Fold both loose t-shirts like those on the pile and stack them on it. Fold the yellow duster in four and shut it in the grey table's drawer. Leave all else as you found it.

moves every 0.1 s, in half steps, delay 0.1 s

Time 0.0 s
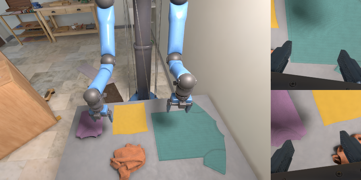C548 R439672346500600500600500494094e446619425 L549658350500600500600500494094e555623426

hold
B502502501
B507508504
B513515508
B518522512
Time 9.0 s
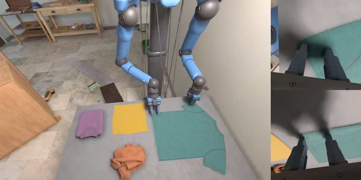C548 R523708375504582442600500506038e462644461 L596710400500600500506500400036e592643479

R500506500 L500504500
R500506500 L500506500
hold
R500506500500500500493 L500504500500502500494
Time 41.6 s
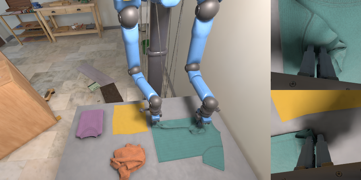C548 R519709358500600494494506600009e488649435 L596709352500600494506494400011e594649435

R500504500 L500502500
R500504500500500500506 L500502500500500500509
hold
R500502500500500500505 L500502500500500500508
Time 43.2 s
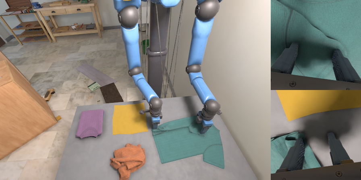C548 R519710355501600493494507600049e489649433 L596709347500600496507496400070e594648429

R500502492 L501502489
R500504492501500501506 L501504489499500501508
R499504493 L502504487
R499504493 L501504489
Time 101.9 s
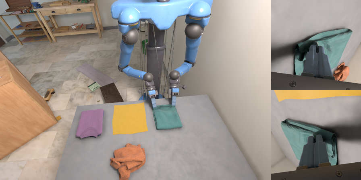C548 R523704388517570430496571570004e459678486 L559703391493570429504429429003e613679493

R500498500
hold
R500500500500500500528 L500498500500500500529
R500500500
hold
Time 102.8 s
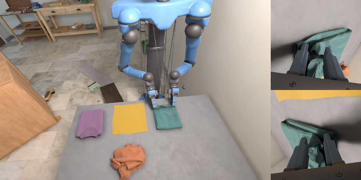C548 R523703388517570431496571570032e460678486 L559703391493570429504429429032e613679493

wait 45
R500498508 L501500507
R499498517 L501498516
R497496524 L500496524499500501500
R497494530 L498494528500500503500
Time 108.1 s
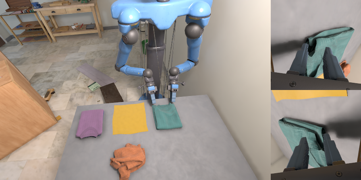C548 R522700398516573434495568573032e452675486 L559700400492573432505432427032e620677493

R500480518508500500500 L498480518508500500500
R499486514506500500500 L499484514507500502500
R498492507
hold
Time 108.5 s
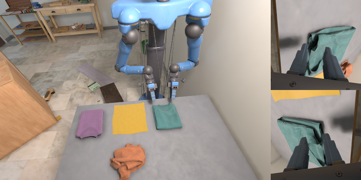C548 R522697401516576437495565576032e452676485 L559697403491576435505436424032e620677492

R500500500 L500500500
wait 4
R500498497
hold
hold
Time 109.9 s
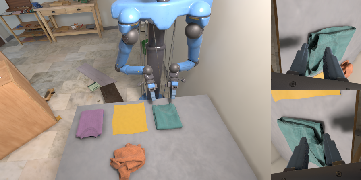C548 R522697401516576437495564576032e452674485 L559697403491576435505436424032e620675493

Re496474504 Le505474506
Re496470504 Le505470506
Re496466504 Le505466506
Re496462504 Le505462506
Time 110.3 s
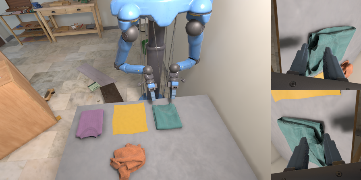C548 R522697401516576437495564576032e451667486 L559697403492576436505436424032e622669494

Re496460504 Le505458506
Re496458504 Le507456505
Re497456503 Le507456505
Re497458503 Le504456504
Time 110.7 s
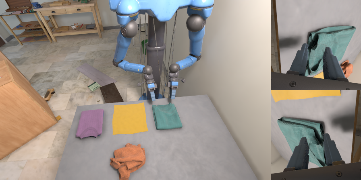C548 R522697401516576437495565576032e450659487 L558697403492576435505435424032e622660494

L503500500500500500500
R506472500 L504496499
hold
hold
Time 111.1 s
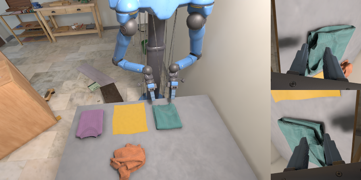C548 R521697401516576437495565576032e450659487 L558697403492576435505435424032e622661494

hold
L501500501
L496500501
L490498501
L487500498
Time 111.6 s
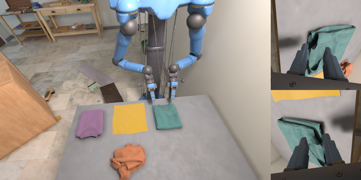C548 R522697401516576437495565576032e450659487 L557697403492576435505435424032e622661493

L492500497
hold
hold
R491496490503500500500 L505498490503496503500
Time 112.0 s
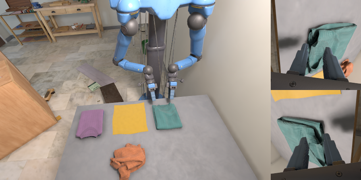C548 R522697401516576437495564576032e450659487 L556697403492576435505435424032e622662491

R481494479506500500500 L511496474508490506500
R473492467508500500500 L518494460512484511500
R467492460513500502500 L518492451516480512500
R464492457514500501500 L517494453516478512500
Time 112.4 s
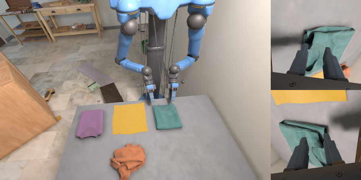C548 R518696395516579441495560580032e461661492 L558696396493580440516441421032e611665491

R465492461514500501500 L511496458516478512500
R466494466513500502500 L506498465514476512500
R469496469511500501500 L503498470512474511500
R470498470508500500500 L500500476512474511500
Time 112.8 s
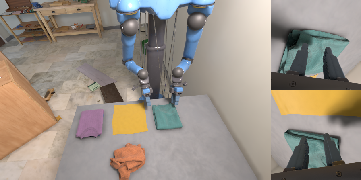C548 R510694387516585449494552585032e475665488 L561695388495585448536453419032e601669483

R469498471508500500500 L498500477511474509500
R470498473508502500500 L498500477511472509500
R473498473508502500500 L496500477509472510500
R474498475510500502500 L490502480509472510500
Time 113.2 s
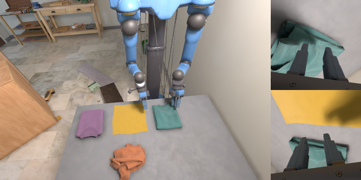C548 R504694381515588455495546589032e481668480 L560695382498589455555463425032e596670475

R474498477510500502500 L488500481509472510500
R476498479508500500500 L487500485511474509500
R477500480508500500500 L484502488511474509500
R477500483507500502500 L479500492511474509500
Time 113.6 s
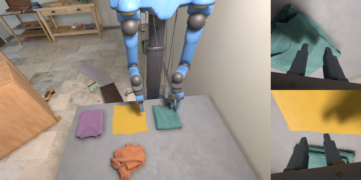C548 R498694375515591461494540591032e484670471 L558696379500592461572473436032e592670466

R479498486507500502500 L478500493508474509500
R484500491507500502500 L480500496507478507500
R489500494506500500500 L484500501507484505500
R495500497 L492500500503492503500
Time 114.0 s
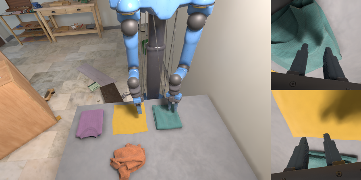C548 R494694372514593467494534594032e484670466 L553696377501595468585482450032e589670461

L497500500
hold
hold
hold
hold
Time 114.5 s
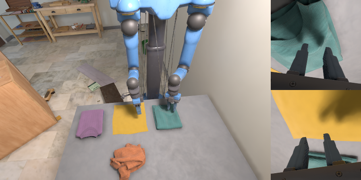C548 R494694372514593467494534594032e484670465 L552696377500595468585483450032e589670461

hold
L503500500
hold
L500500500
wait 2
L500500500
hold
R500500500e500486506 L500502500e503488503
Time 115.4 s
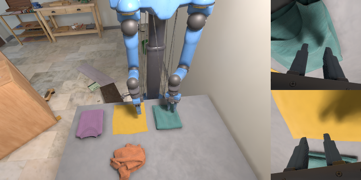C548 R494694372514593467494534594032e484670465 L553696377500595468585483450032e589670461

Re501476510 Le504478507
Re499470511 Le505472509
Re501470513 Le505470509
Re501464513 Le505466509
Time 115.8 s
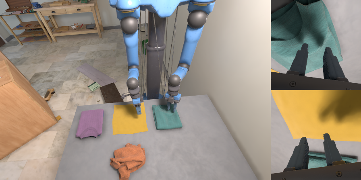C548 R494694372514593467494534594032e484664467 L553697377501595468585483450032e590665463

Re501462513 Le505462509
Re501460513 Le505460509
Re499458511 Le505460509
Re501458510 Le504460507
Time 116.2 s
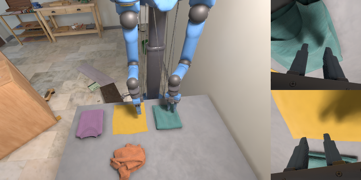C548 R494694372514593467494534594032e484655470 L553697377501595468585483450032e591656464

Re500458508 Le504460507
Re500458508 Le503460506
Re500462506 Le503462503
Re501468504 L500498500e503468503
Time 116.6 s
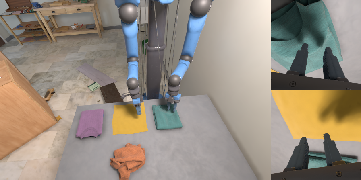C548 R494694372514593467494534594032e484647471 L553697377500595468585483450032e591647465

Re500472503 Le501474501
R500498500e500478503 Le501478501
Re499484501
L501498501
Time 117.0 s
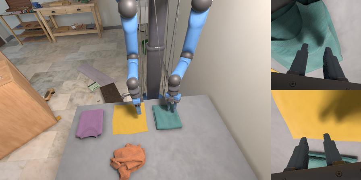C548 R494694372514593467494534594032e484642472 L553697377500595468585483450032e591642466

hold
L500498500
hold
hold
R500496500503502500512 L496498498504494502540
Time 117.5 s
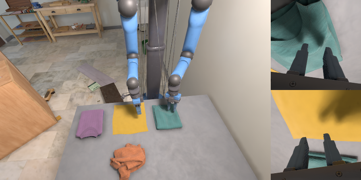C548 R494694372514593467494534594032e484641472 L553696377500595468585483450032e591642466

L493500495508488503540
R496496496504500499500 L489500491513482502540
R492494494506500500500 L485500489514478504540
R488494489507500502500 L484500491515476505532
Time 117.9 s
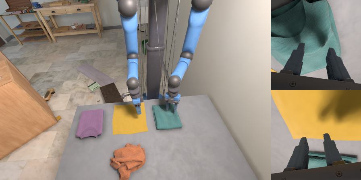C548 R493693372514594469494532595044e484642469 L551696376502597474590488459059e588642460

R485496486508500500500 L485502492517474504500
R482496483508500500500 L485502492517474504500
R480496481506500500500 L484502491517474504500
R478496479507500499500 L484502491517474504500
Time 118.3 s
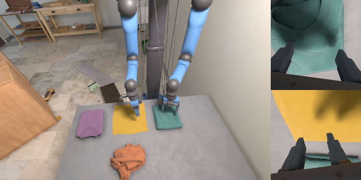C548 R489692368514596475494526596044e485642462 L547697374502599489598496479084e583640451

R477496475508500500500 L485502492515474505500
R476498473510500502500 L485508492514474504500
R474498475511500501500 L485516492511474503500
R476498473511500501500 L488528492505478503500
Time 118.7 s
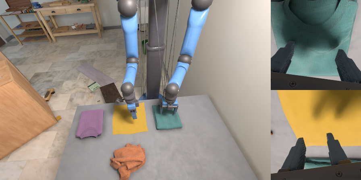C548 R485692363513597481494520598044e484642452 L544699372501600499600499496084e580638443

R480498478510500502500 L492534494501484501500
R489498488 L495522497
L499506501500498500500
R499498501500500500500
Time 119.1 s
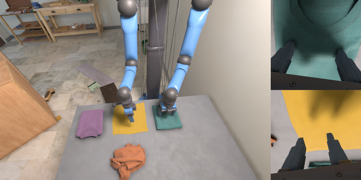C548 R481692359513598487494514599044e483641446 L542704371500600500600500506084e579638441

hold
R500500500
hold
R501502499
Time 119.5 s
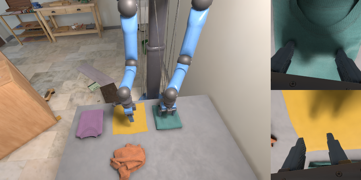C548 R481692359513598487494514599044e483641446 L542704371500600500600500506084e579638441

hold
hold
hold
hold
hold
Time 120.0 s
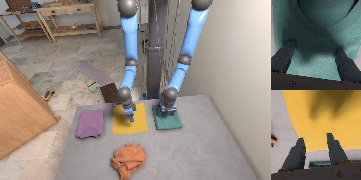C548 R481692359513598487494514599044e483641446 L542704371500600500600500506084e579638441

L500502500
L500504500
L500504500
L500504500
L500504500
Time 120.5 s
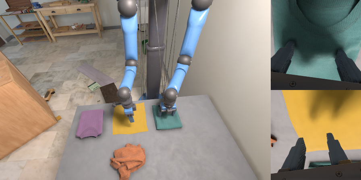C548 R481692359513598487494514599044e483641446 L542705371500600500600500506084e579638441

L500504500
L500504500
L500504500
hold
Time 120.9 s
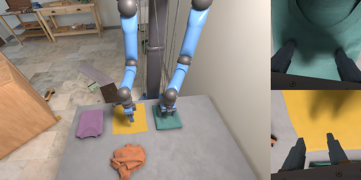C548 R481692359513598487494514599044e483641446 L542706371500600500600500506084e579637441

hold
L500502500
hold
L500502500
hold
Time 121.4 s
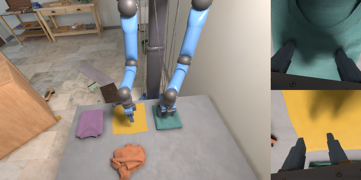C548 R481692359513598487494514599044e483641446 L542706371500600500600500506084e579637441

L501502501
L504502502
L511502501
L514502501
L515502502
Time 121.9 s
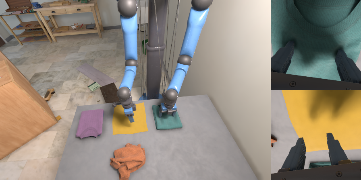C548 R481692359513598487494514599044e483641446 L544707371500600500600500506084e580638442

L517502501
L516502499
L511502501500508500500
L506502500500520500500
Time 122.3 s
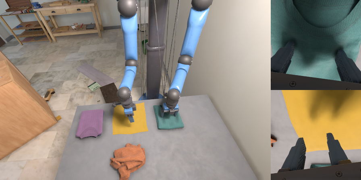C548 R481692359513598487494514599044e483641446 L547707371499600500600501501084e581638443

L503502500499538499500
L501504501499556499500
L500504503500566500500
L499502501500568500500
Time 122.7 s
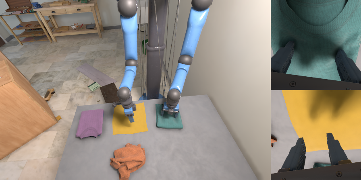C548 R481692359513598487494514599044e483641446 L547707371499600500594501466084e581638443

L500502500500570500500
L501504501501570499500
L501504501500568497500
L500502500499570499500
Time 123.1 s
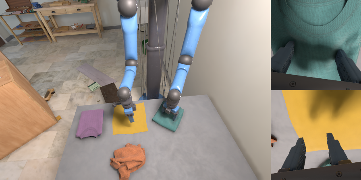C548 R481692359513598487494514599044e483641446 L547707371499600500560501420084e581638443

L500502500500570500500
L501504501500570500500
L501504501500570500500
L501502501499568499500
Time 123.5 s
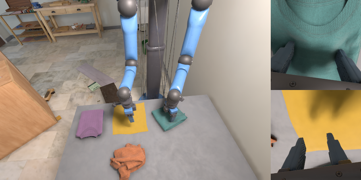C548 R481692359513598487494514599044e483641446 L547708371499600501517501402084e581638442

L500502500497568500500
L500504500499570501500
L501504499500570500500
L501502499499570499500
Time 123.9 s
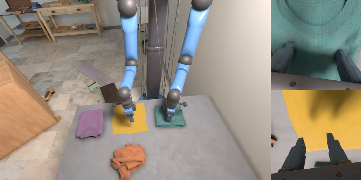C548 R481692359513598487494514599044e483641446 L547708371499600501466501406084e581638442

L500502500497570500500
L500504500499570501500
L500504500499570501500
L501502499499568501500
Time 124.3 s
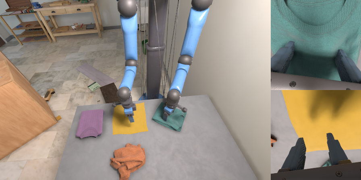C548 R481692359513598487494514599044e483641446 L547707371500600501423501436084e581638442

L501502499500568500500
L501504499500570500500
L499504499499562501500
L499502499499548501500
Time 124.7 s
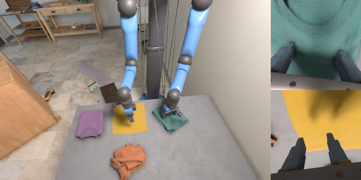C548 R481692359513598487494514599044e483641446 L547708371501600501402501480084e581638442

L499502499499530501500
L499502499500514503500
hold
hold
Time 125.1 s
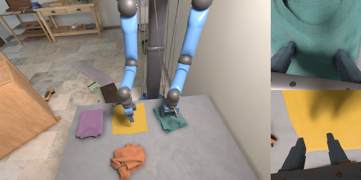C548 R481692359513598487494514599044e483641446 L547707371500600501400500494084e581638442

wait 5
L499504499499498501500
L499502499499496501500
L500500500500492500500
L500502500500488500500
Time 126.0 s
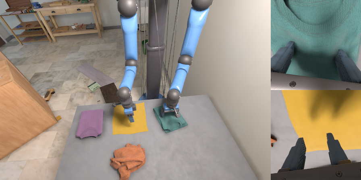C548 R481692359513598487494514599044e483641446 L547707371501600501400501491084e581638443

L499502499499486501500
L499502499500486503500
L500502500501488501500
L500502500500490500500
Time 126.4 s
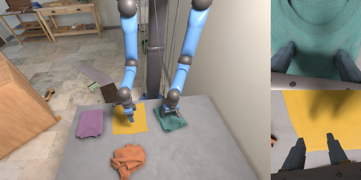C548 R481692359513598487494514599044e483641446 L547707371500600501402501482084e581638442

L499502501500492500500
hold
hold
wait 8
L500480500
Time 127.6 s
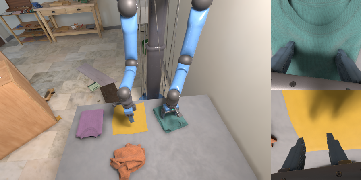C548 R481692359513598487494514599044e483641446 L547707371501600501402501479084e581638442

L500458500500496503500
R503500500 L501458499500488503500
R506500500503498500500 L504470499501478501460
R509500498503496500500 L511478498501472501500
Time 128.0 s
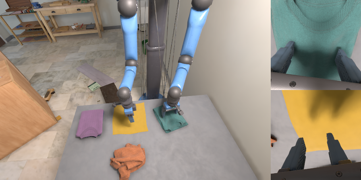C548 R482692359513598487494514599044e483641445 L548700371500600501404500473084e581638443

R514502495503496500500 L516484494501470501500
R520502493503496500500 L523488493504470502500
R523502490503496500500 L529488490503468500500
R526502490 L530490489501468501500
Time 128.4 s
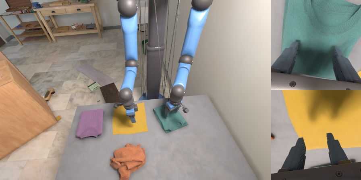C548 R486693357513599490490511599044e483641443 L553696369498600502414499449048e583638443

R529502490503498500500 L533492489501470501500
R529502490503496500500 L535492488501470501500
R530502489503496500500 L535494488501468501500
R532502488503496500500 L535494488501468501500
